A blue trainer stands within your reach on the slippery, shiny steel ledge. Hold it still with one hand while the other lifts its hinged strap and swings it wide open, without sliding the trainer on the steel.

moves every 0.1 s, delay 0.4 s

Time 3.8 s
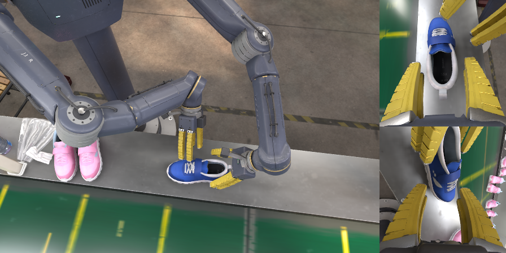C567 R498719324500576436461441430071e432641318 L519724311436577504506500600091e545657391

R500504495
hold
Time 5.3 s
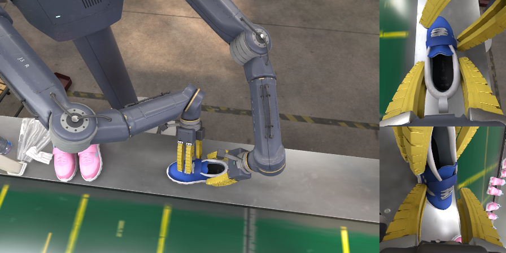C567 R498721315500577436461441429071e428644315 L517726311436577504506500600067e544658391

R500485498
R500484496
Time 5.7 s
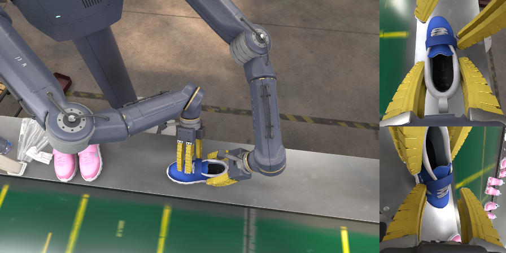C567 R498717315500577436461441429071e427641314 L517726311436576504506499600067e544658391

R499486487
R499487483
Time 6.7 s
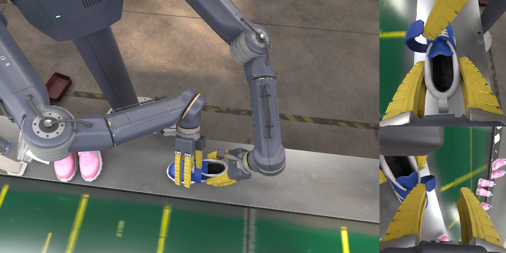C567 R497706298500576436461441430071e421633306 L517726311436577504506500600067e544658391

R499510488
R499507492
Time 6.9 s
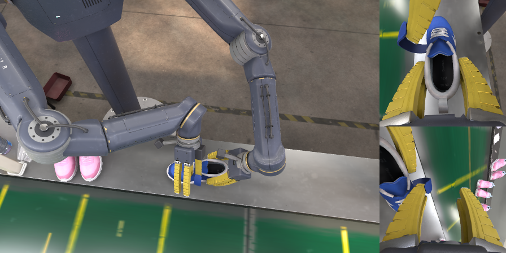C567 R496707293500577436461441430071e419634305 L517726311436577504506500600067e544658391

R500504496
hold
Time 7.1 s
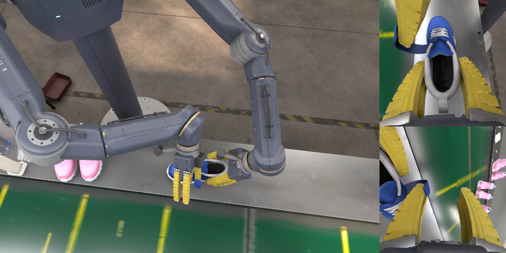C567 R496711288500577436461441430071e417637305 L517726311436577504506500600067e544658391

hold
hold
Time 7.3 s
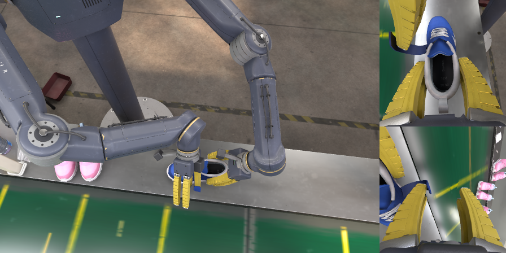C567 R496712286500576436461441430071e417638305 L517726311436577504506500600067e544658391

R500498506 L500500500500500500538
R501495513
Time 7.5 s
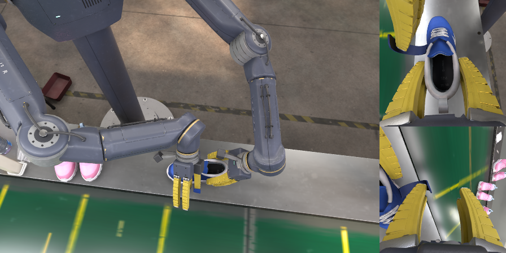C567 R496713286500577436461441430071e417638305 L517726311436577504506500600067e544658391

R501487520
R501479525
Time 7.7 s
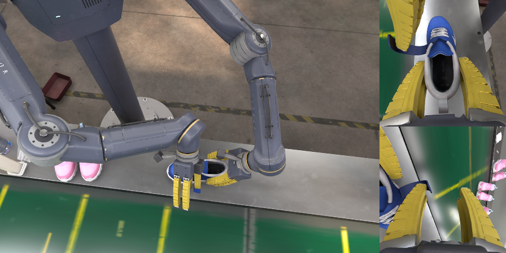C567 R496713286500576436461441430071e417638305 L517726311436577504506500600067e544658391

R500472532
R498468538 L500499500
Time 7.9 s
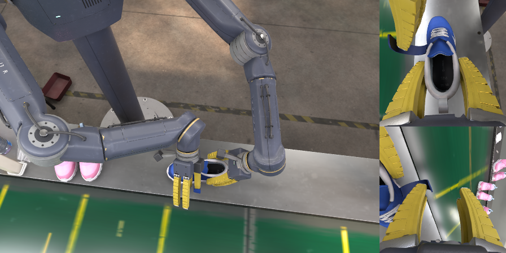C567 R496712287500576435461441430071e417638305 L517726311436577504506500600068e544659391

R495468542 L502497500
R493470544 L506493500
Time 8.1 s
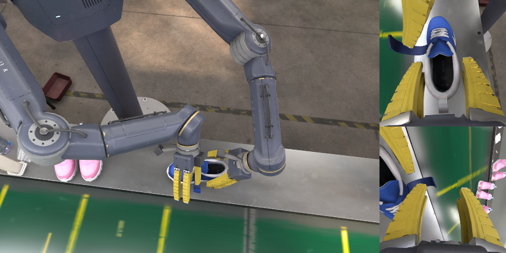C567 R496709292500576435461441430071e418637305 L517726311436577504506500600090e544658391

R492474544 L514486500
R492476542 L521478499
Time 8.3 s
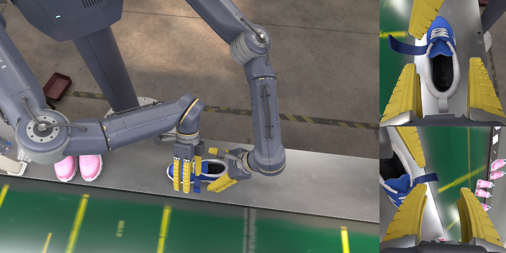C567 R496703299501576435461441430071e419633305 L517726311436577504506500600106e544658391

R492479539 L530470498
R492482535 L536466497
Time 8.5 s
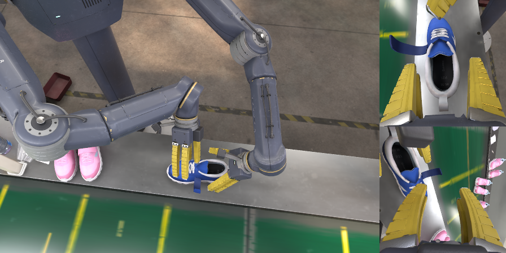C567 R494695310501576435461441430071e423624306 L518725311436577504506500600106e544658391

R493486530 L537466497
R495489525e511484510 L534469498
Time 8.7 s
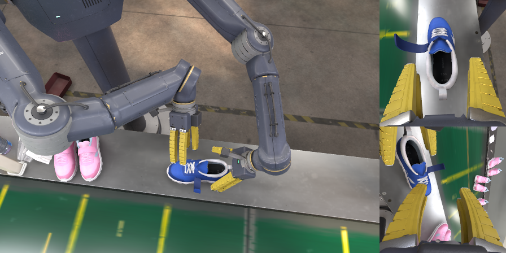C567 R493691317501576435461441430071e425621307 L521722311436577504506500600106e545657391

R496493516e507492507 L526476499
R498496510e504495504 L518483499
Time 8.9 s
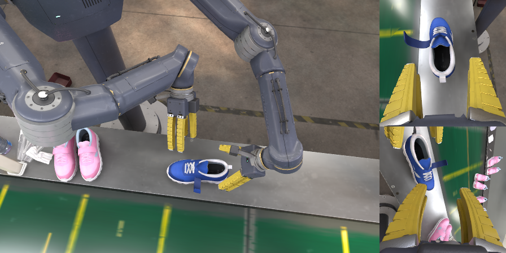C567 R492687325501576435461441430071e429614310 L528715310436577504506500600106e547653390

Re502497502 L509492499
hold
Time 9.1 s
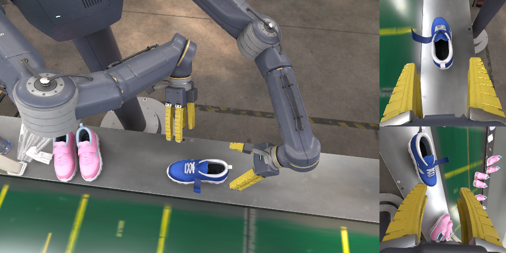C567 R490684331501576435461440430071e432608312 L535708310436577504506500600106e548648388

hold
hold
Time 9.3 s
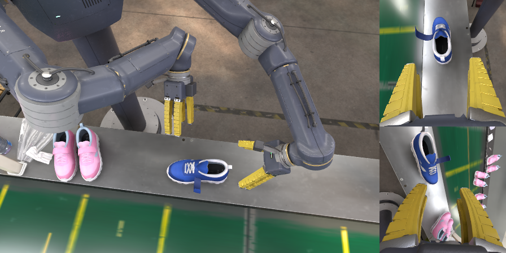C567 R490682334500576435461441430071e434606314 L541703309436577504506500600106e548643386

hold
hold
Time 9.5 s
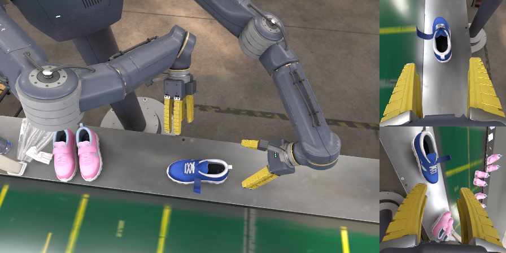C567 R490682334500576435461441430071e434606314 L542702309436577504506500600106e548642385

hold
hold
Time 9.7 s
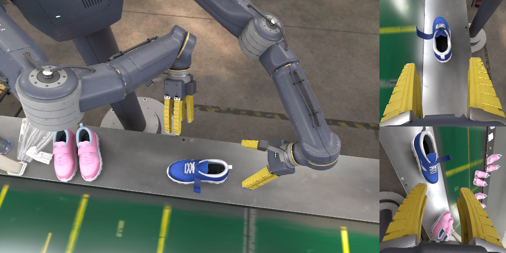C567 R490682334500576435461441430071e434606314 L542702309436577504506500600106e547642385

hold
hold
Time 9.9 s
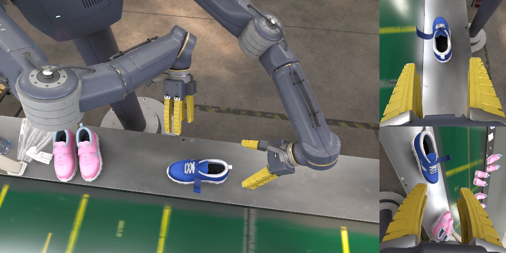C567 R490682334500576436461441430071e434606314 L542702309436577504506500600106e547642385

hold
hold
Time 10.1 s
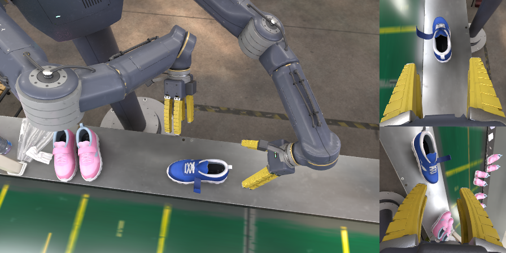C567 R490682334500576436461441430071e434606314 L542702309436577504506500600106e547642385

hold
hold
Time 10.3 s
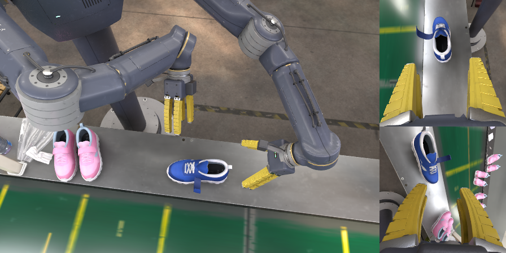C567 R490682334500576436461441430071e434606314 L542702309436577504506500600106e547642385

done
